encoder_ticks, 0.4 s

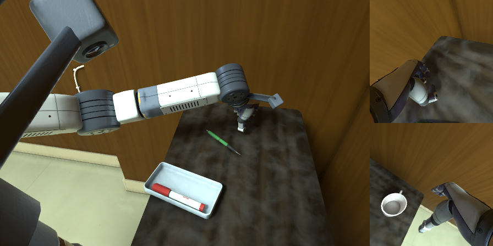R joints 104 1 -81 81 -114 95 -102, 563 113 1117, 0 0 -100, 100 0 0, 96, tips 15 -12 123, 21 106 124, 4 106 125, -13 107 122, -28 104 102. L joints 40 49 -12 58 16 -76 52, 588 674 846, 1 0 -100, -38 -92 0, 13, tips 17 -28 106, 17 -67 108, 6 -44 74, -10 -40 66, -22 -39 60. Torso joints 661. Camera 544 109 1313, -20 74 -64, 97 22 -6
3230,2058,1129,2974,748,3125,884,96,15,-12,123,21,106,124,4,106,125,-13,107,122,-28,104,102,2508,2604,1908,2705,2235,1188,2641,13,17,-28,106,17,-67,108,6,-44,74,-10,-40,66,-22,-39,60,661

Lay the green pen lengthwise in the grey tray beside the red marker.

3230,2057,1128,2972,748,3124,882,96,15,-12,123,21,106,124,4,106,125,-13,107,122,-28,104,102,2295,2662,1978,3002,2332,1142,2634,13,17,-27,106,17,-67,108,6,-44,74,-10,-40,66,-21,-39,60,661
